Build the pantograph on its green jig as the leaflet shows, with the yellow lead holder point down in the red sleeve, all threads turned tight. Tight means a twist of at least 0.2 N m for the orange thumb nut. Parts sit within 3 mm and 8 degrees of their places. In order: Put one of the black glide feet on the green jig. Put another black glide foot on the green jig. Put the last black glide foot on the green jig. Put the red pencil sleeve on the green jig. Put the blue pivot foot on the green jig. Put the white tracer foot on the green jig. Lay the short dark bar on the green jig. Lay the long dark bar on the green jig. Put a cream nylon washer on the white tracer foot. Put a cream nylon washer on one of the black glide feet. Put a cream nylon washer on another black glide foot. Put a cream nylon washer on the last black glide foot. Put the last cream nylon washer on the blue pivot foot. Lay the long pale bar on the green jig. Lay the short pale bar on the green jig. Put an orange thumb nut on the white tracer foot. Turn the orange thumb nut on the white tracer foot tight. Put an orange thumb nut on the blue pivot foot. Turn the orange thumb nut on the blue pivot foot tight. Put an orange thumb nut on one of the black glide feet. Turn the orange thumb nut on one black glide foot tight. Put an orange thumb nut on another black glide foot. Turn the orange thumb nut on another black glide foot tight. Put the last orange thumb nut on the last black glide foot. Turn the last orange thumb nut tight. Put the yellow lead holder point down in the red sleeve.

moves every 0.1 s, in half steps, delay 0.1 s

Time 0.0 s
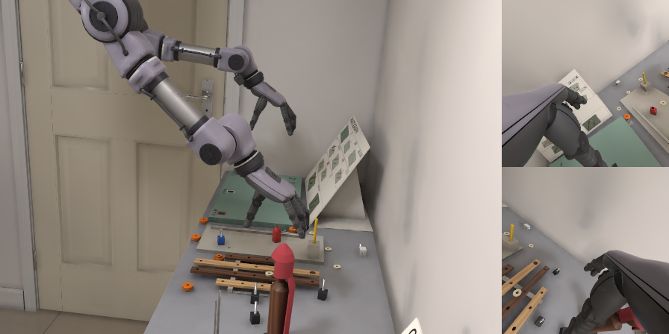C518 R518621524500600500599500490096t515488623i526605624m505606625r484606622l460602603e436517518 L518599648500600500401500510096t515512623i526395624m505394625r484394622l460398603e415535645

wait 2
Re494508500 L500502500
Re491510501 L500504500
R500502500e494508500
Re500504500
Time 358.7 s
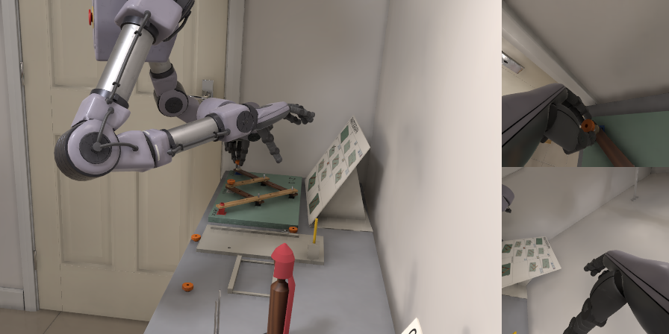C518 R526585570565571527544436563096t515488623i526605624m505606625r484606622l460602603e433571479 L496654739500600500541500409019t515471624i522436625m505437625r488457555l472460550e442585669

L497504501
L500506500
L500508500
L500508500
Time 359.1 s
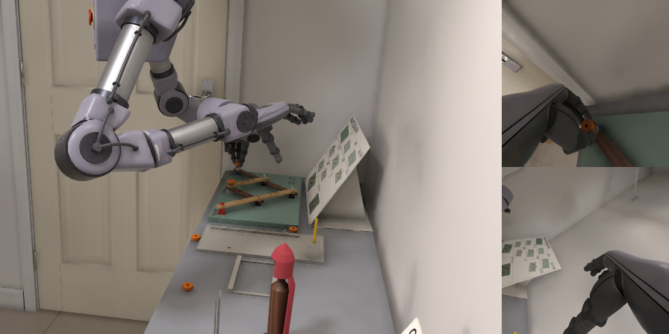C518 R526585570565571527544436563096t515488623i526605624m505606625r484606622l460602603e433571479 L495655739500600500541500409019t515470624i522436625m505437625r488457555l472460550e442585669

L498508499
L501506498
hold
hold
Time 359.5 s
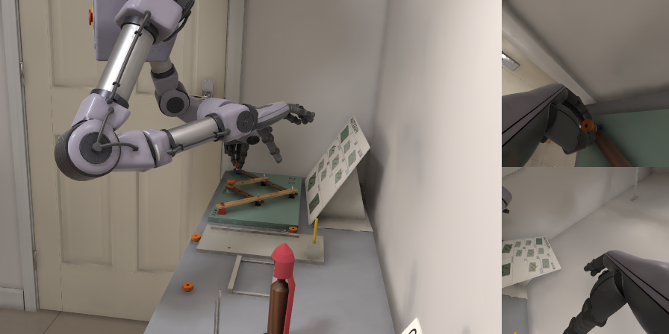C518 R526585570565571527544436563096t515488623i526605624m505606625r484606622l460602603e433571479 L495657739500600500541500409019t515470624i522436625m505436625r488457555l472460550e443585668

hold
L500500500500506500500t502489498i499507498m500505498
L500502500500540500500
L497504501500576500500
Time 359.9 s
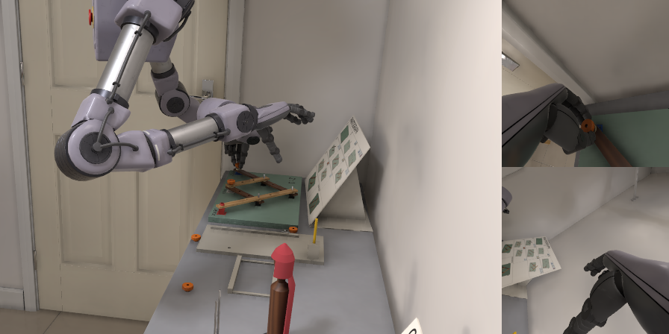C518 R526585570565571527544436563096t515488623i526605624m505606625r484606622l460602603e433571479 L496657739500600500540500408019t515471624i522436625m505437625r488457555l472460550e443585668

L496506500500594500500
L498504499498602499500
L498502499498600499500
L498502499498598499500
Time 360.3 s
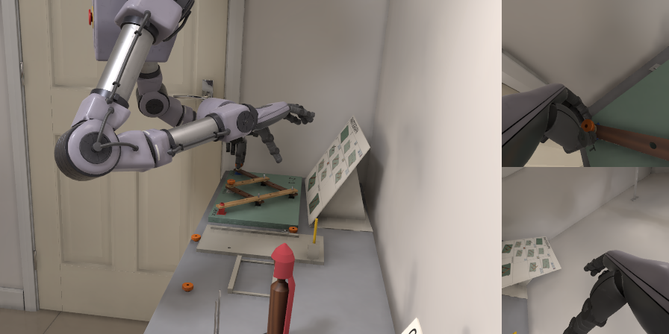C518 R526585570565571527544436563096t515488623i526605624m505606625r484606622l460602603e434571479 L496657739499600500478499402019t515471625i522437625m505437625r488457555l472460550e426586670

L498502499499600497500
L498502499499600497500
L496502500498600499500
L497502501498600499500
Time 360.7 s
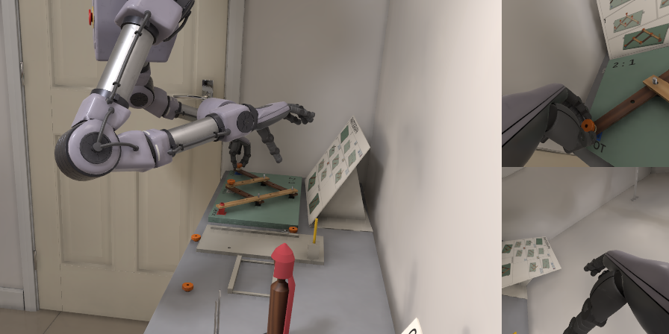C518 R526585570565571527544436563096t515488623i526605624m505606625r484606622l460602603e434571479 L495657739499600500420499440019t516471625i522437625m505437625r488457555l472460550e415581679

L497502501498600499500
L498502499498596499500
L501500498497560497500
L501500498496524498500
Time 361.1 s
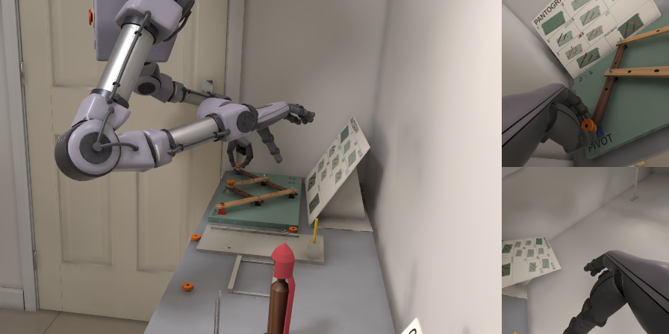C518 R526585570565571527544436563096t515488623i526605624m505606625r484606622l460602603e433571479 L495657739499600501400499506019t516471625i522437625m505438625r488457555l472460550e420573691

hold
L500500500500502500500
hold
L500502500500500500500
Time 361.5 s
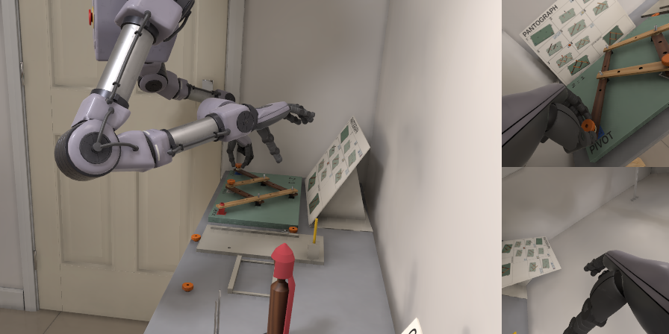C518 R526585570565571527544436563096t515488623i526605624m505606625r484606622l460602603e433571479 L495657739500600500401500517019t516471625i522437625m505437625r488457555l472460550e423572693

hold
L500500500t500491498i500505499m500503500
L498498499t500497500i500502500m500501500
L498496499500494500500t500501500i500499500m500500499
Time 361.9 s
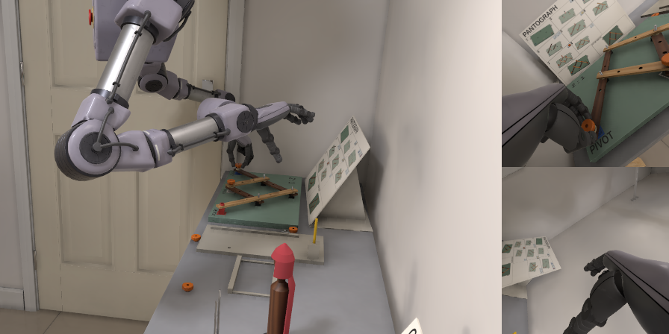C518 R526585570565571527544436563096t515488623i526605624m505606625r484606622l460602603e433571479 L495657739499600500401499517019t516471625i522436625m505437625r488457555l472460550e423572693

L498498499500464500500m500499499
L498500499500434500500t500501500
L499502497500420500500i500499500m500499500
L502500496501418498500t500503500i500497500m500497500
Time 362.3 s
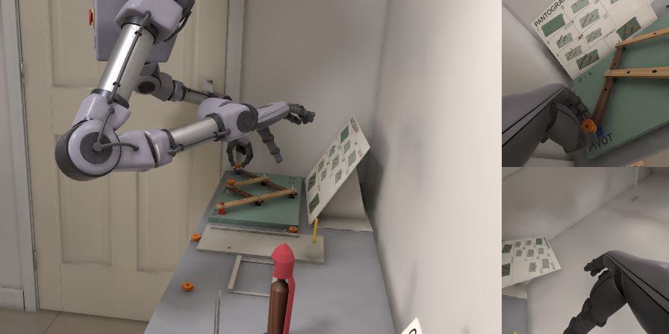C518 R526585570565571527544436563096t515488623i526605624m505606625r484606622l460602603e434571479 L495656739499600500400499493023t516473625i522435625m505436625r488457555l472460550e417574690

L505500498503418499500m500497500
L503500497503414499500
L503500497503410499500r500500501
L503502499502406501500r500502505l500501504
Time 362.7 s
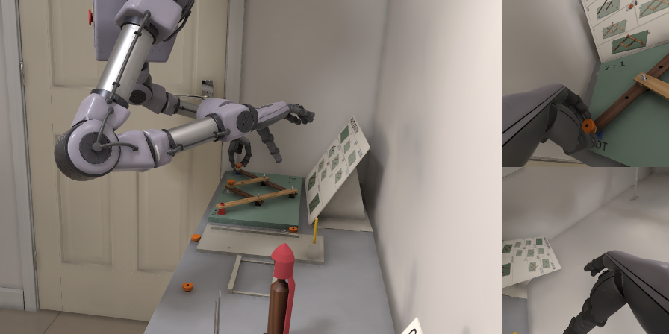C518 R526585570565571527544436563096t515488623i526605624m505606625r484606622l460602603e433571479 L495656739500600499422499438028t516475625i522432625m505433625r488457555l472460550e414581679

L502502501502398501500t500499500r500502507l501502506
L504500500502392501500r500502506l501502507
L504500500502390501500r500501505
L504498502501390503500r500500504l500500503
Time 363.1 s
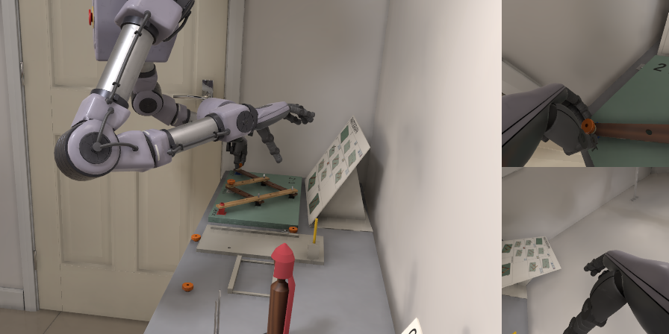C518 R526585570565571527544436563096t515488623i526605624m505606625r484606622l460602603e433571479 L495656739501600499482499402028t516475625i522432625m505432625r489460562l473462556e425586670

L502498501501388503500r500500503
L502498501501394503500l500500501
L502498501500398504500t499500500
L502498501500410504500
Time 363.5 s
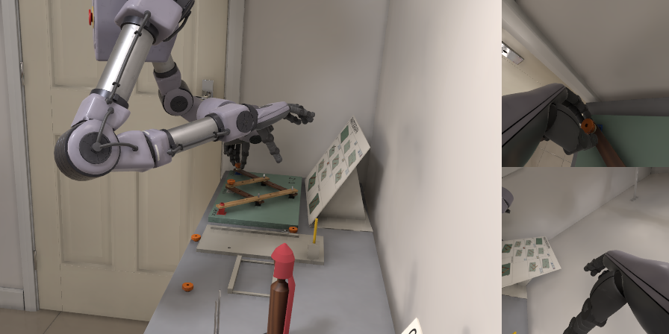C518 R526585570565571527544436563096t515488623i526605624m505606625r484606622l460602603e433571479 L496657739502600499558499418028t516475625i522432625m505432625r489460566l473462559e449583669

L501498498501442503500
L499498497499476502500
hold
hold
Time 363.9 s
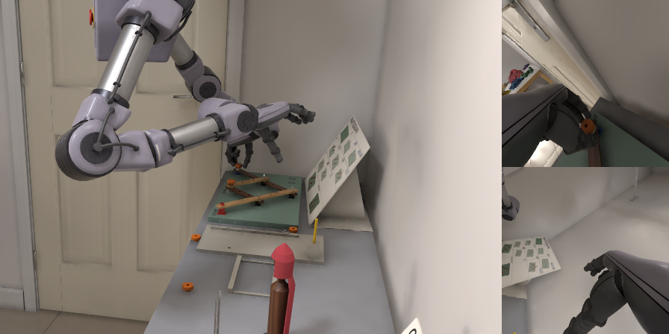C518 R526585570565571527544436563096t515488623i526605624m505606625r484606622l460602603e433571479 L496656739501600500587499450028t515475625i522432625m505432625r489460566l473462559e465573674

L502498501t500497500i500502500
L500498500501502503500t500495500i500504500m500504501
hold
L501500498500508500500t500497499i500501500m500499500
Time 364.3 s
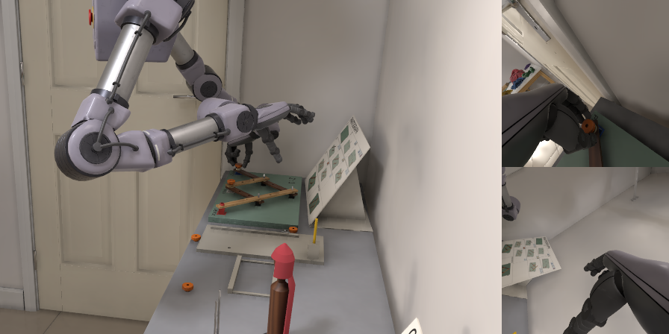C518 R526585570565571527544436563096t515488623i526605624m505606625r484606622l460602603e433571479 L496656739500600500587500450024t515472625i522434626m505433625r489460566l473462559e466573674

L503500499498540499500t501491497i500504498m500502498r500500499l500500499
L498502499500574500500t501487496i500506498m500504497r500500497l500500497
L496502498500594500500i499507498
L498500499501604498500t501483494i499511497m500508497r500500497
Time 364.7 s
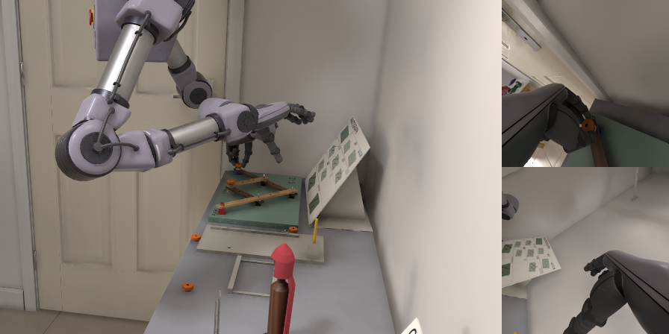C518 R526585570565571527544436563096t515488623i526605624m505606625r484606622l460602603e434571479 L496656739499600500570500428020t515469624i522434625m505434625r489460565l473462558e456580670

L500500500499610497500t502476491i499515496m500511496r500500497l500500498
L498500499498612499500i499514496l500500498
L497500501499610497500t502478492r500500497l500500498
L497500501499608497500t502479492i499512496m500510496r500499497l500499498
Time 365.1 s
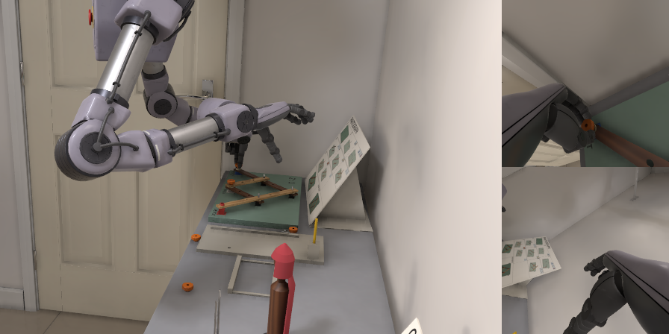C518 R526585570565571527544436563096t515488623i526605624m505606625r484606622l460602603e434571479 L496656739499600499500499400018t515468624i522436625m505435624r489460561l473462555e431586669

L497500501499604497500t502481494i499511497m500508497l500499498
L497498501499602497500t502483495i499510497m500507498r500499498l500499498
L499498502499596497500t502484495i499509497r500499498l500499498
L499500502499588497500t501486496i499508498m500506498
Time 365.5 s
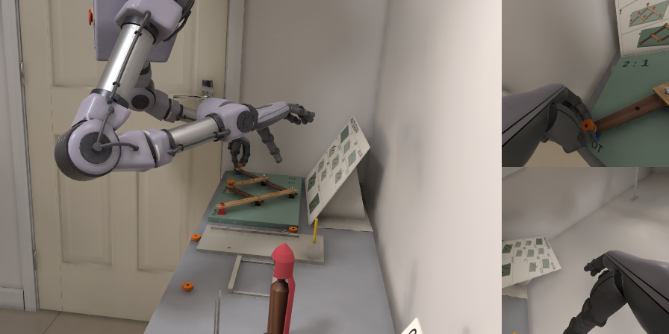C518 R526585570565571527544436563096t515488623i526605624m505606625r484606622l460602603e434571479 L495656738499600500431499428018t515468624i522436625m505435625r488459558l473461553e416583676

L498500504498584499500t501489497i500506498m500504498r500499499l500499499
L498500504498586499500t501490497r500499499
L501500503498584499500m500503499
L502498501496572498500t500489497m500504499
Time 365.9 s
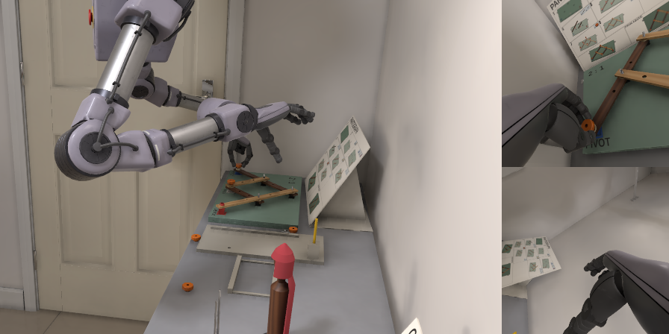C518 R526585570565571527544436563096t515488623i526605624m505606625r484606622l460602603e433571479 L495656739499600501401499483019t515469624i522436625m505435624r488458556l472460551e415576688

L502498501496546498500t501484495i499509498m500506498
Lt501481494i499510497m500507497
Lt501482494
Lt501483495
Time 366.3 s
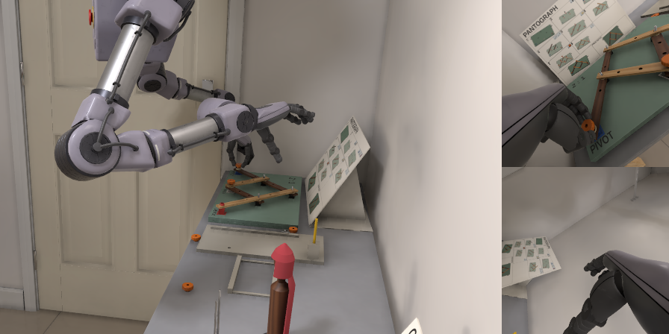C518 R526585570565571527544436563096t515488623i526605624m505606625r484606622l460602603e433571479 L495656739499600500401499517019t515469624i522436625m505435625r488457556l472460551e422572693

Lt501484495i499509497m500507498
hold
L502498501
Lt502485496i499508498m500506498
